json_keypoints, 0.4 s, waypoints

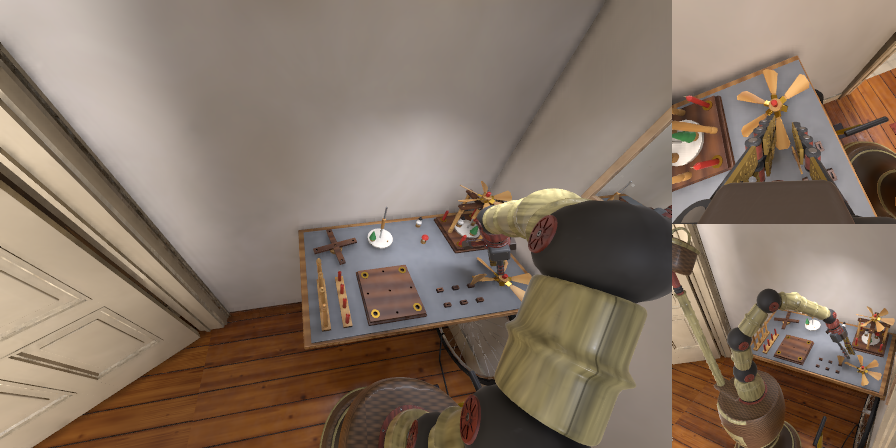R 511 -379 144, 2 -51 -86, -99 14 -10, 26. Base. Camera 57 191 826, 69 1 -72, 2 -100 0
{"arm": {"points": [508.7, -318.8, 247.3, 533.8, -382.6, 146.2, 488.2, -376.3, 141.4]}, "base": [0.0, 0.0, 0.000]}

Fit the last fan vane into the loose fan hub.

{"arm": {"points": [481.6, -224.2, 234.7, 520.2, -313.3, 160.5, 474.4, -319.1, 158.0]}, "base": [0.1, 0.0, 0.000]}
